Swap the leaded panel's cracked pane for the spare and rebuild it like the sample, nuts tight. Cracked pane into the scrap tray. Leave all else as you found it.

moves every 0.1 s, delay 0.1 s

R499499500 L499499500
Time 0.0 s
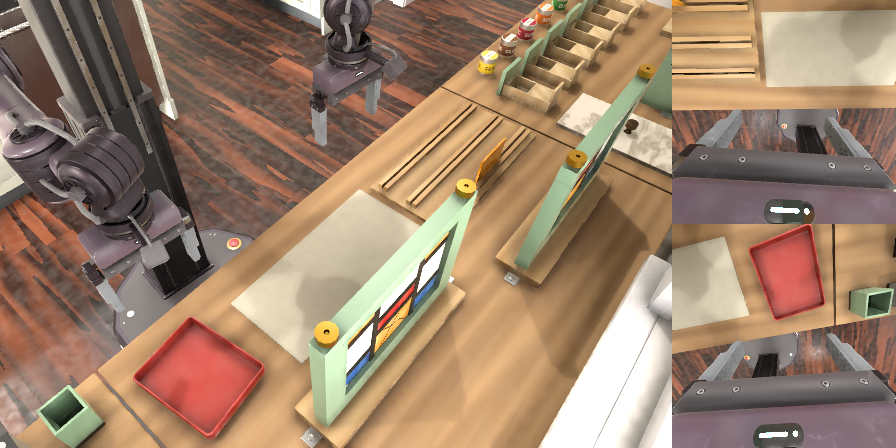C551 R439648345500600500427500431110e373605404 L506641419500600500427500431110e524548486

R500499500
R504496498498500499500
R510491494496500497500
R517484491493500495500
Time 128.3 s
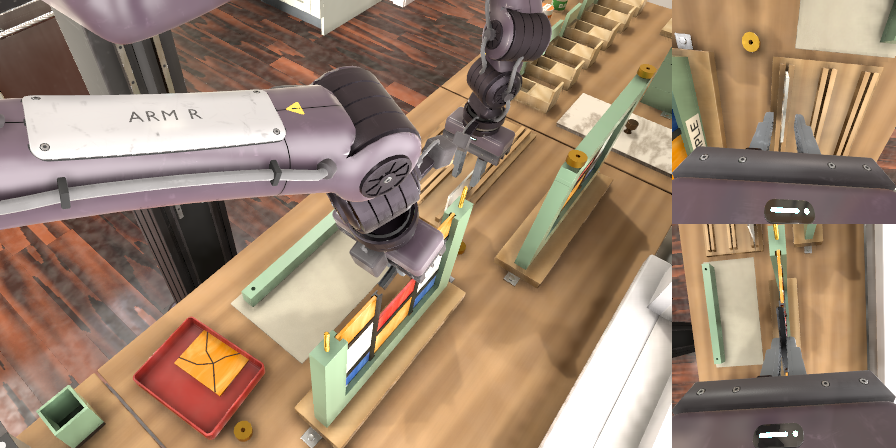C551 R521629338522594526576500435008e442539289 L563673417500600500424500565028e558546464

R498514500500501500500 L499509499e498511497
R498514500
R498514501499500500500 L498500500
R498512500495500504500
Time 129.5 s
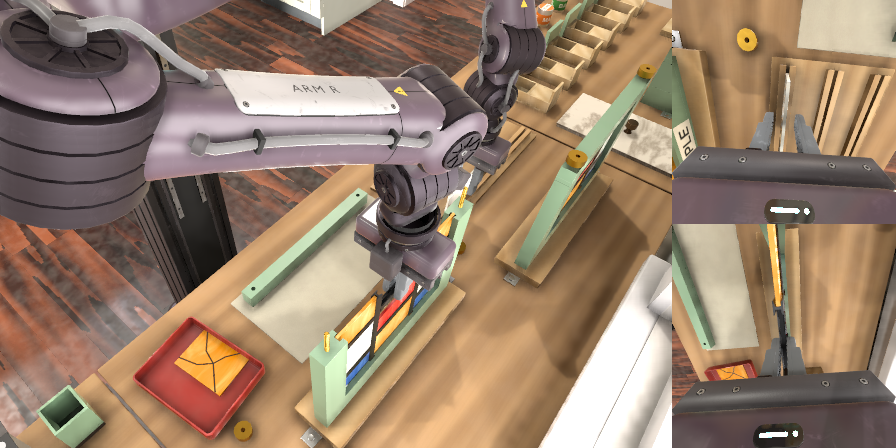C551 R521643338500600500576500435008e463542302 L563677417500600500424500565028e557548464

hold
hold
L500499501500500500472
hold
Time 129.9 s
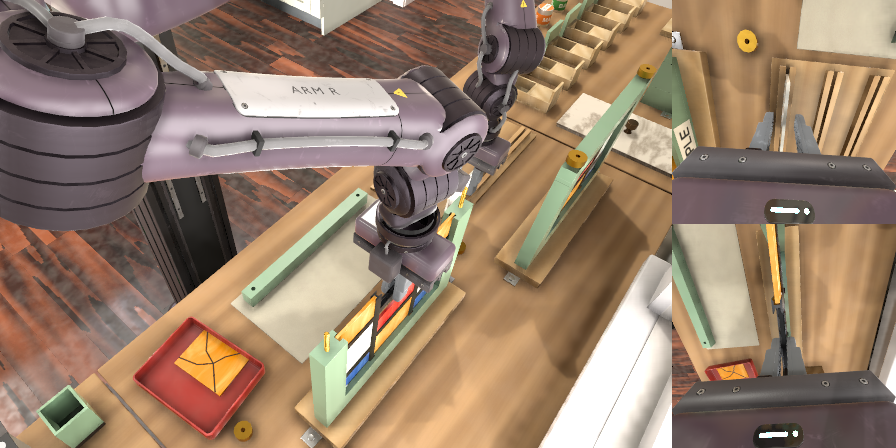C551 R521643337500600501576501435008e463542302 L563676417500600500424500565028e557548464

L499499500
hold
hold
hold
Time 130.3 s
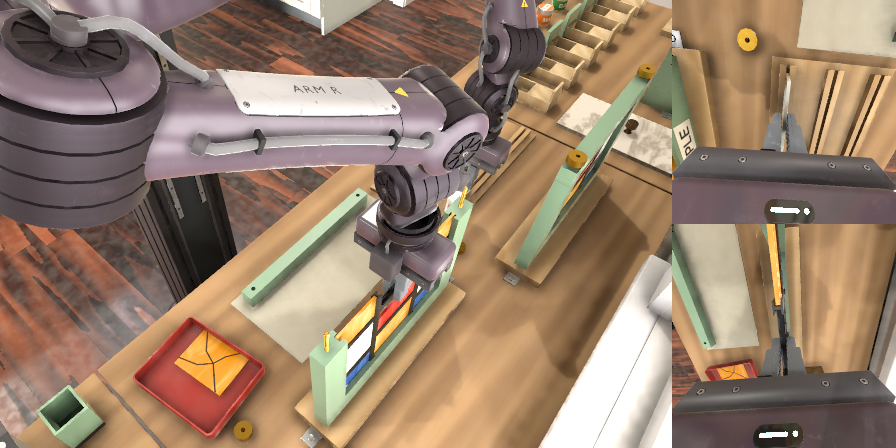C551 R521643337500600501576501435008e463542302 L563676417500600500424500565003e557548464

R498504500
R498514501
R499519501
R499515499499500499500
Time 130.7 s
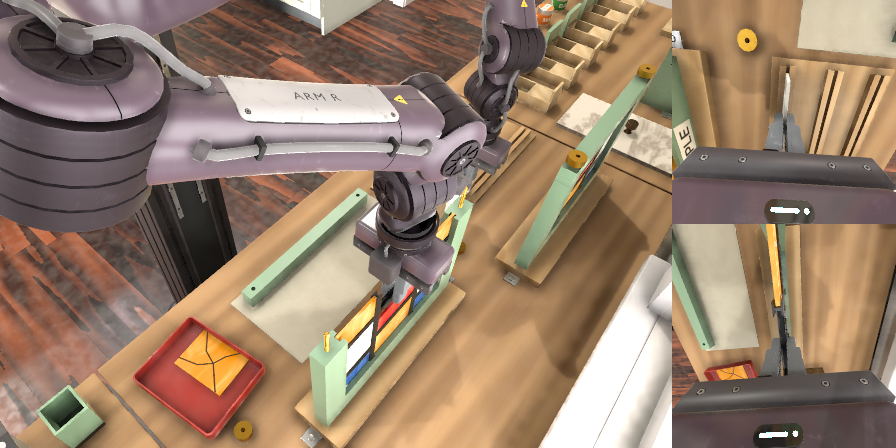C551 R520648338500600501576501435008e464545304 L563676417500600500424500565003e557548464

R498509499
hold
hold
hold
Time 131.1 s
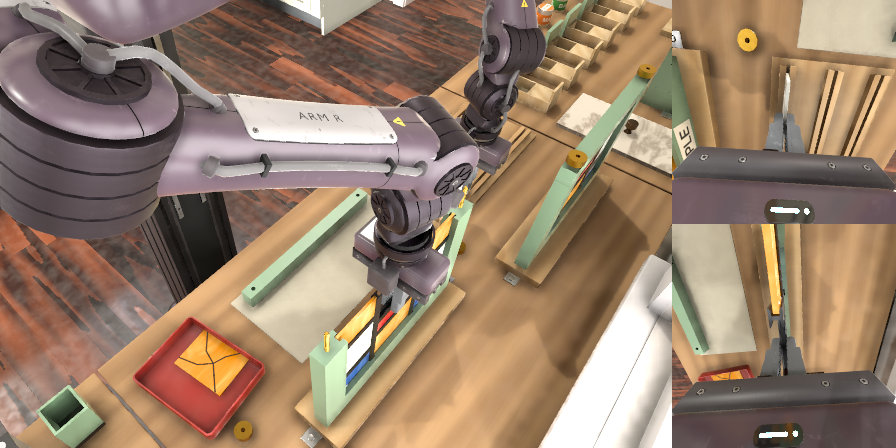C551 R521651337500600500576500435008e464547304 L563676417500600500424500565003e557548464

R499500500500500500536
hold
hold
hold
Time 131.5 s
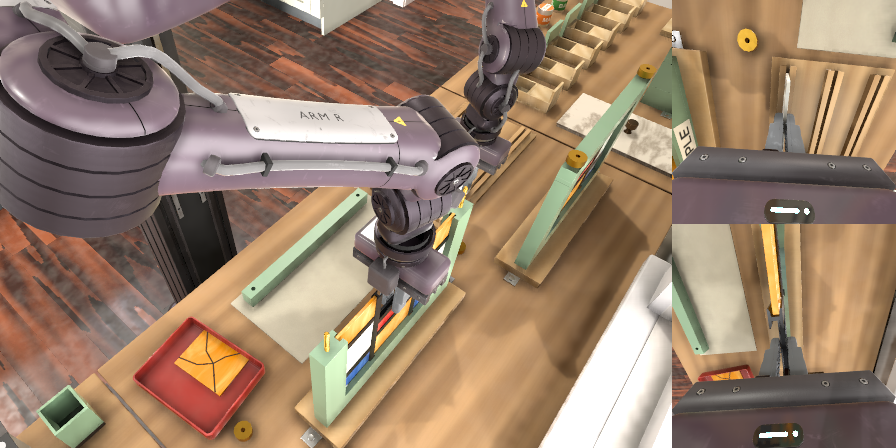C551 R521651337500600500576500435025e464547304 L563676417500600500424500565003e557548464

hold
hold
R498496500e503495501
R498490500
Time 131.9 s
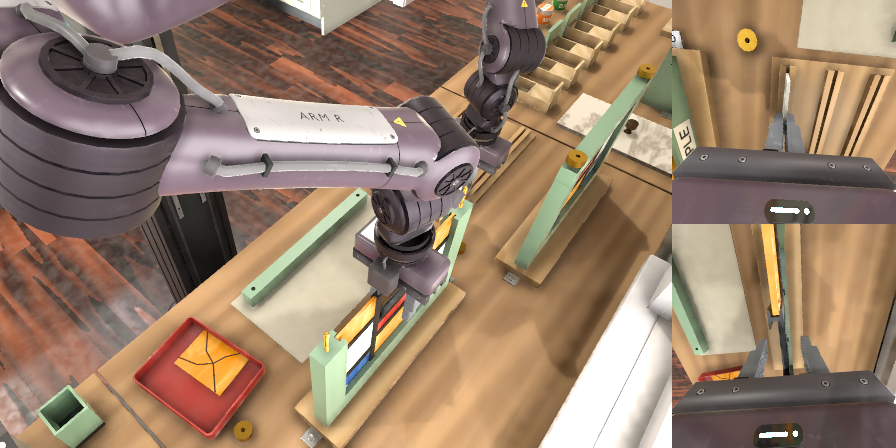C551 R521651337500600500576500435044e464546304 L563676417500600500424500565003e557548464

R499480500
R498468500
R498460500 L498494500
R498458500 L498483500
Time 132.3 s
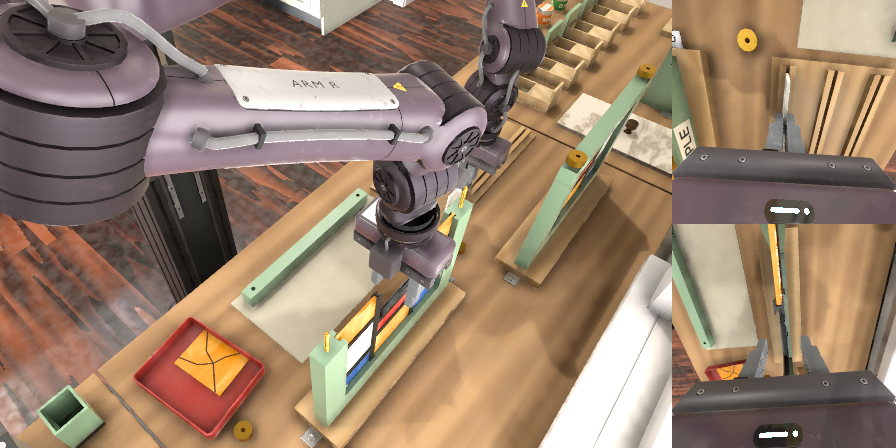C551 R521638338501600500576499435044e463539301 L563676417500600500424500565003e557548464

R496461504e500476497 L497470496500501499500
R492469511e503471501 L493460488
R487483519e506475504 L489456481
R482501527e508489507 L485459474
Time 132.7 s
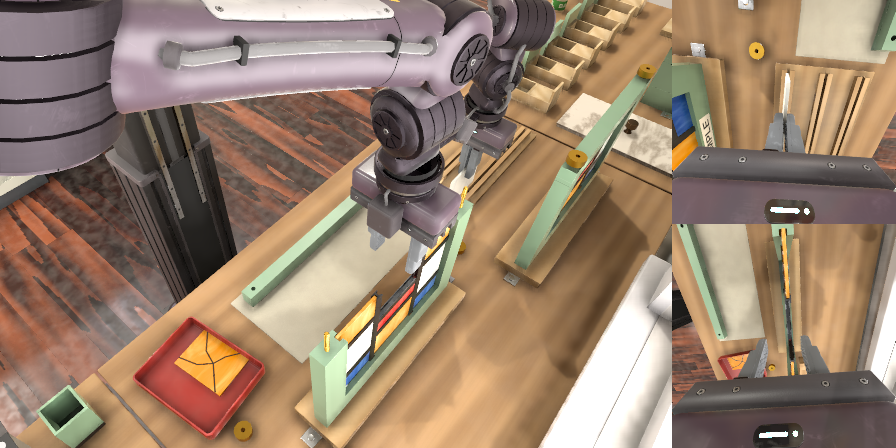C551 R518625342501600500576499435044e463528301 L560660412501600499424501566003e557541469

R479516531 L483462469
R479526532 L481464467
R480531532 L481464466
R480535532 L481464467e508489473
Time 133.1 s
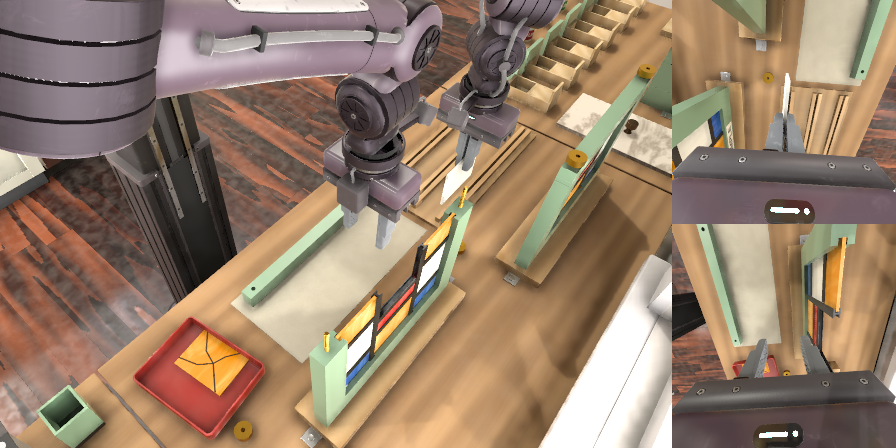C551 R509635356500600500576500435044e467534305 L553644398501600500424501566003e559538462

R481536531e508532514 L481464467
R481536529e507531515 L480465467
R481536529 L480465466
R482537528 L481465466e503479463
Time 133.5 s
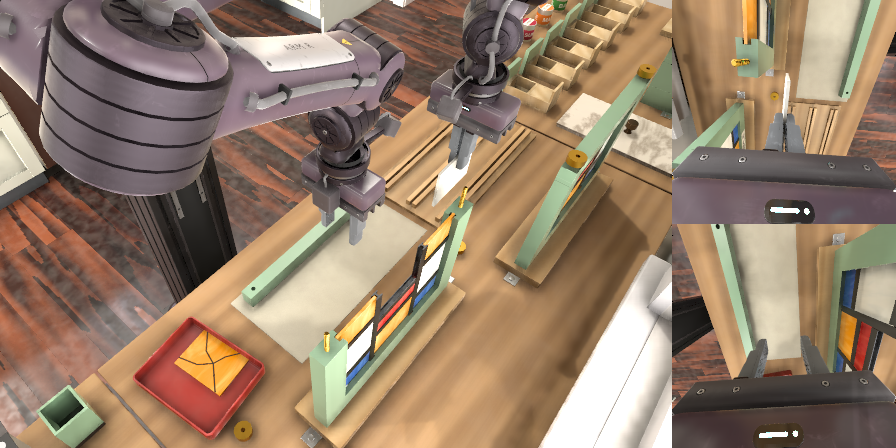C551 R501652370500600500576500435044e471548313 L545628383501600500424501566003e562533449

R483537528 L481465466e500466458
R482537528 L480466464e496463457
R481536528 L478470463e491464456
R482536528e496533522 L478474462e488472457
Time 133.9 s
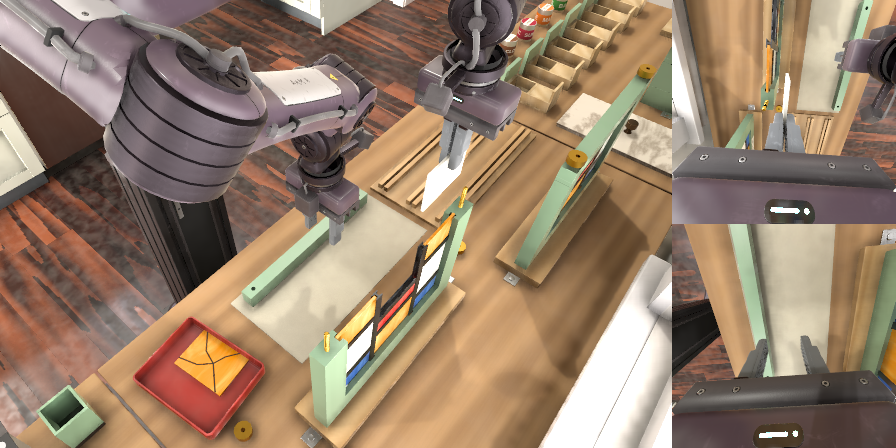C551 R494669382500600500576500435044e473560323 L537614367501600500424500566003e561517430

R485531525e488535517 L477480459e485480457
R488522517e488527511 L476490457e482486454
R493512509e493513506 L477501458e481496455
R497504503 L479513462e483508460
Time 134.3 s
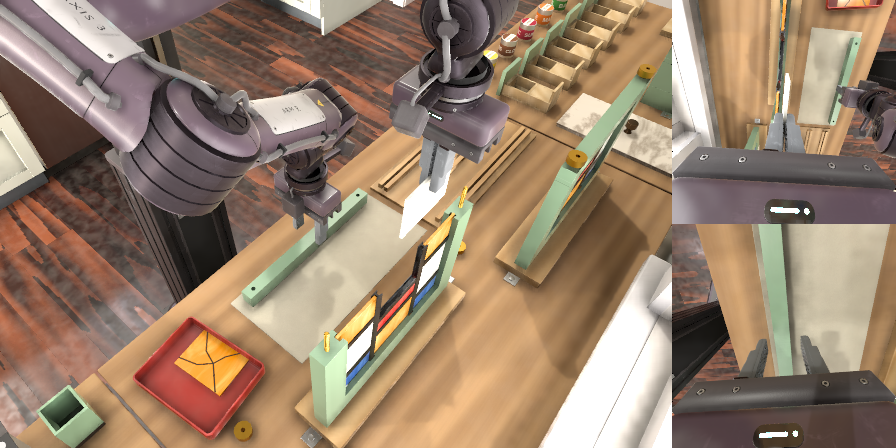C551 R489680391500600500576500435044e469572330 L527609349501600500424500566003e553511411

L483520471
L490520485
L496514495
L499506500
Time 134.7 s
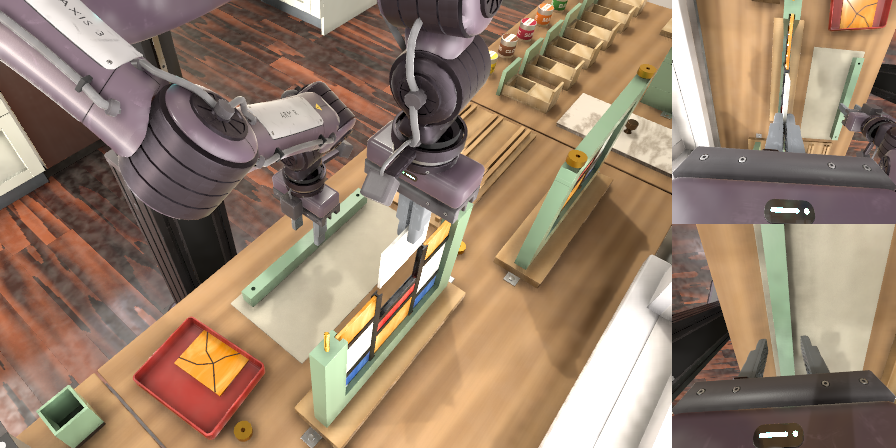C551 R489680390500600500576500435044e469572330 L523617340500600500424500566003e549516401

hold
R499500501
R499500500
R499501500 L498500500
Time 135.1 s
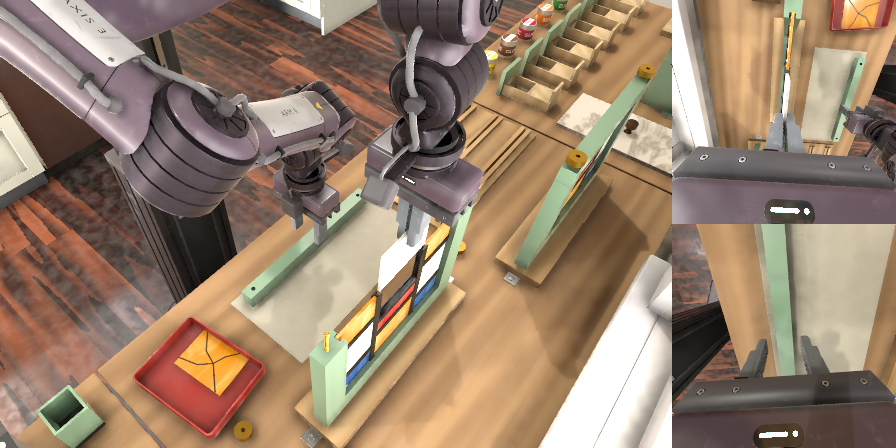C551 R489680391500600500576500435044e469572330 L523618340500600500425500566003e549516401

R499505500e496505499 L499502501
R499510500e492510501 L499504501
R499516500e491512503 L499505501
R499518500500499500500 L498505501
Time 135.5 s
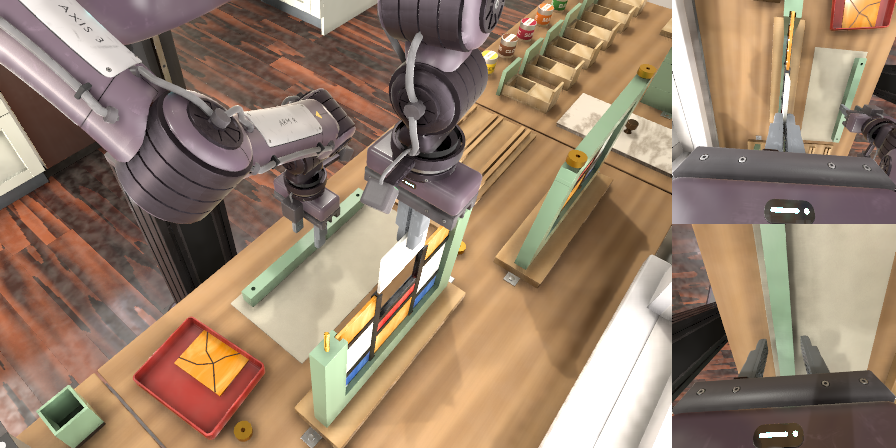C551 R489684391500600500576500435044e466576331 L523620340500600500425500566003e549517401

R499514500 L499505501
R500507501 L499504500
R500503500 L499502500
hold
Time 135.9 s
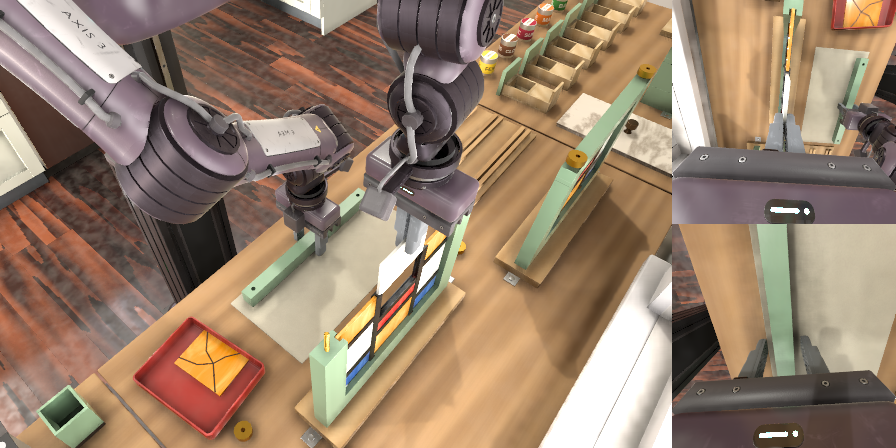C551 R490689391500600500576500435044e466578333 L523622340500600500424500566003e549519401

hold
R498499501
R498499501500500500460
R499499500500500500460
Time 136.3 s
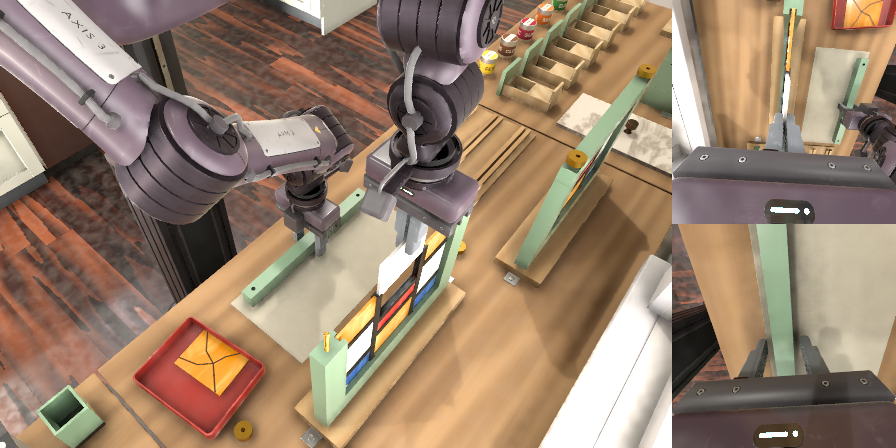C551 R489689391500600500576500435044e466578333 L523622340500600500425500566003e549519401

R499500500500500500460
hold
hold
R499499500500500500472
